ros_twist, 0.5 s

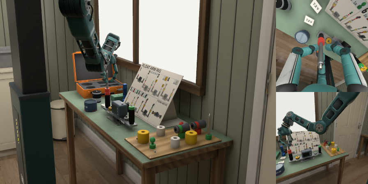R 388 412 191, 0 -1 -100, 8 -100 1, 22, tips 0 -21 153, 17 10 153, -15 9 152. Base. Camera -343 -1298 635, 46 85 -27, 88 -48 0

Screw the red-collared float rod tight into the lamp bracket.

twist: {linear: {x: -0.001, y: 0.002, z: 0.000}, angular: {x: 0.00, y: 0.00, z: 1.88}}
gripper: {position: 0.013}
thumb: {thumb_x: 0.000, thumb_y: 0.013, thumb_z: -0.002}
index: {index_x: -0.012, index_y: -0.007, index_z: -0.002}
middle: {middle_x: 0.011, middle_y: -0.006, middle_z: 0.000}
cmd_vel: {linear: {x: 0.000, y: 0.000}, angular: {z: 0.002}}
